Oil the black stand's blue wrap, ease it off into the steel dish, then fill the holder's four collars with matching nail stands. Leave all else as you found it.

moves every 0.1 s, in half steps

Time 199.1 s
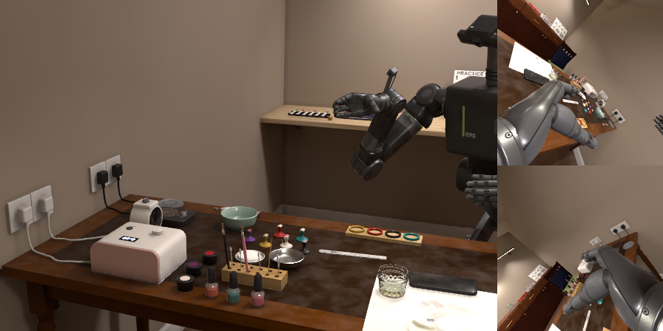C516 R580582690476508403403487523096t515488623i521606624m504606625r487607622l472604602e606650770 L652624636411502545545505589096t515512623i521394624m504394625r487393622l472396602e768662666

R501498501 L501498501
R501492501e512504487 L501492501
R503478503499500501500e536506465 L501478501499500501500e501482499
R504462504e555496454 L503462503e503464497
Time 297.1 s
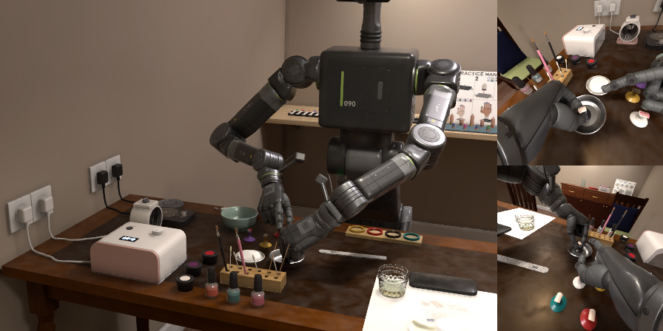C516 R527656628540587471466485407000t533578596i526643597m505540565r490538558l478537555e481619736 L523660595483589543593500537000t515464625i516445626m507455563r490457555l478458551e614597627

R501498501 L503502500
hold
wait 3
L501500501
L501502501
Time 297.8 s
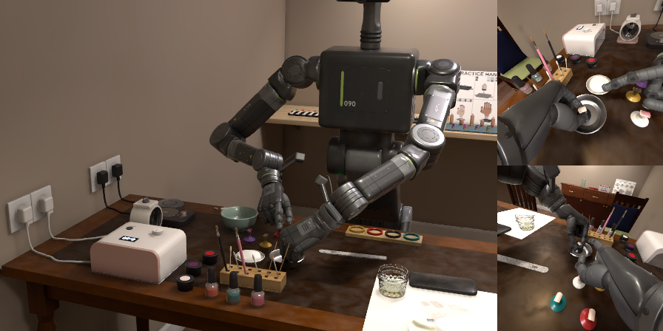C516 R527656628540587471466485407000t533578596i526643597m505540565r490538558l478537555e481619736 L523660595483589542593500537000t515464625i516445626m507455563r490457555l478458551e613597628

L501504501
L503504500
L503504500
L503498500
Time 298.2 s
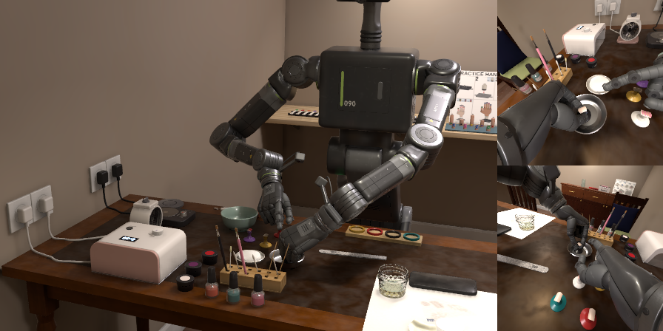C516 R527656628540587471466485407000t533578596i526643597m505540565r490538558l478537555e481619736 L523661595483589542593500537000t515464625i516445626m507455563r490457555l478458551e612597628

hold
L501498501
hold
hold
hold
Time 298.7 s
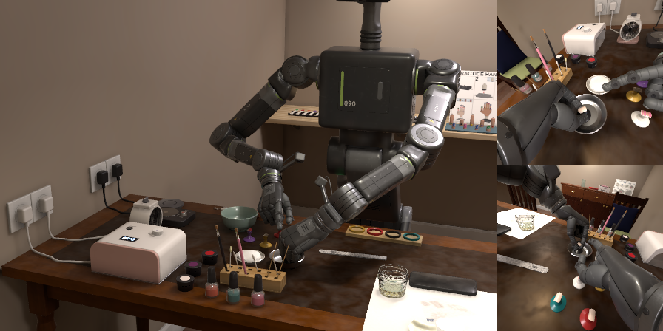C516 R527656628540587471466485407000t533578596i526643597m505540565r490538558l478537555e481619736 L523661595483589542593500537000t515464625i516445626m507455563r490457555l478458551e613597628

L504498502t501489497i502512496m500500501r500500501l500500501
Lt501496498i501504498m500502503r500500503l500500503
Lt500504499i499494499m500502507r500502508l501502507
Lt500506500i499491500m499501510r500502506l501502504
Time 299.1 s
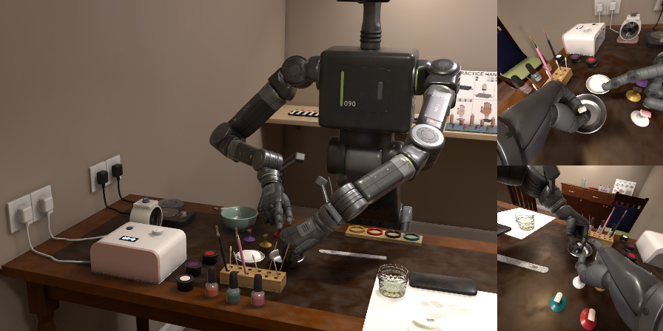C516 R527656628540587471466485407000t533578596i526643597m505540565r490538558l478537555e481619736 L524661595483589542593500537001t515466624i516442625m507457568r490458561l479460555e613598628

Lt500507500i499491499l500501503
Lt500504500i499494500r500500502l500500502
Li500498500r500500502
Lr500500502
Lr500500502l500500501
hold
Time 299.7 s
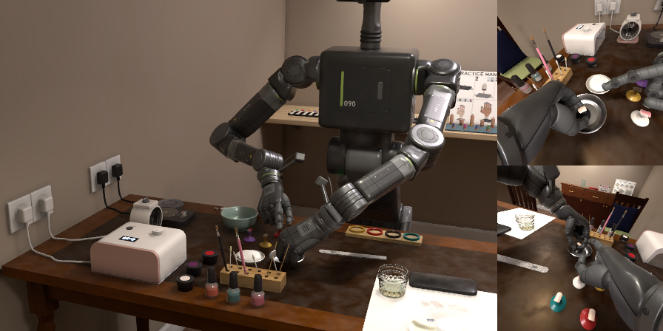C516 R527656628540587471466485407000t533578596i526643597m505540565r490538558l478537555e481619736 L524661595483589542593500537010t515471624i516436625m506457574r490459566l478460559e613598628

Lr500501501
Ll501501501
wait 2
Lt500496500i500505500
hold
Li500505500
Lt500497500i501505500
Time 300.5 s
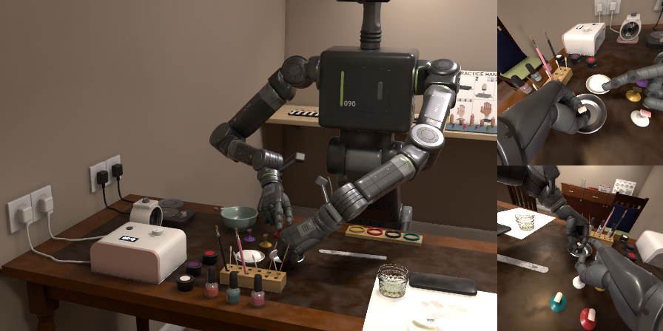C516 R527656628540587471466485407000t533578596i526643597m505540565r490538558l478537555e481619736 L524661595483589542593500537004t515467624i516441626m506457574r490460566l479461560e613598628

Lt500497500i501505500
Li501505500
Lt500497500i500504500
Lt500497499i500505498
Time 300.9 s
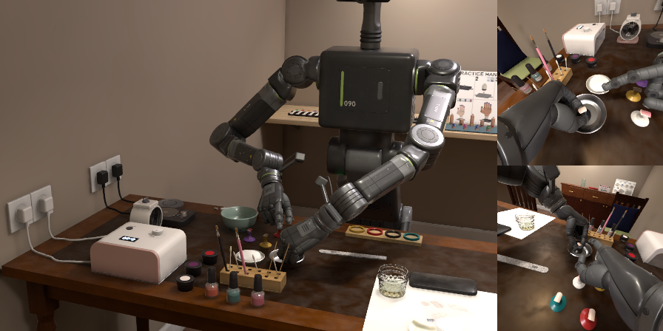C516 R527656628540587471466485407000t533578596i526643597m505540565r490538558l478537555e481619736 L524661595483589542593500537000t515466624i516444626m506457574r490460566l479461560e613598628

L503498500t500491498i501510497m500500498r500500498l500500498
Lt501487496i502514495m501500497r500500497
Ll501500497
Lm500500497r500500497
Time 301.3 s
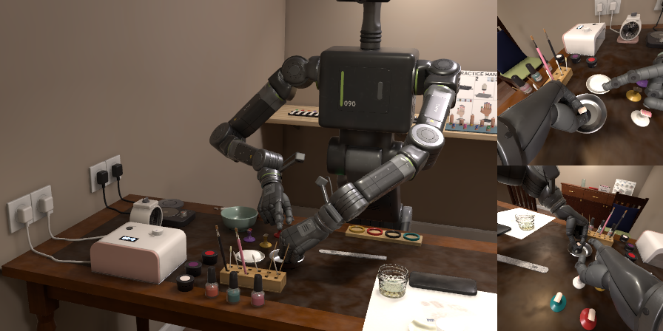C516 R527656628540587471466485407000t533578596i526643597m505540565r490538558l478537555e481619736 L524661595483589542593500537000t515465624i516446626m507457571r490460563l479461557e613598628

Lm500500497r500500497l501499497
Lm500500497
Lm500500497r500500497l500500498
Lm500500497l500500498
Lm500500497r500499497l500500498
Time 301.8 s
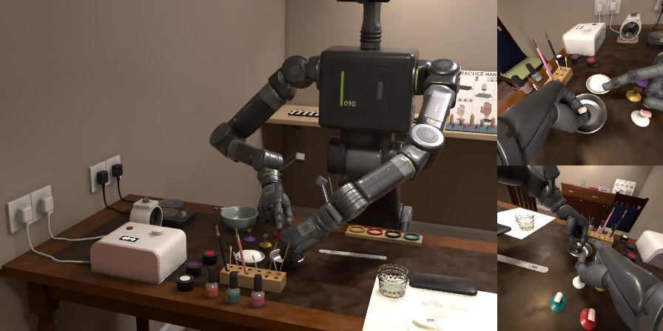C516 R527656628540587471466485407000t533578596i526643597m505540565r490538558l478537555e481619736 L524661595483589542593500537000t515465624i516446626m506457567r490460560l479460554e613598628

R504498499 L501490501
R507498496 L501478501500502500500m500499498l500499498
R510498494 L503470500500504500500m500499498r499499498
R513498494 L501470499497508500500
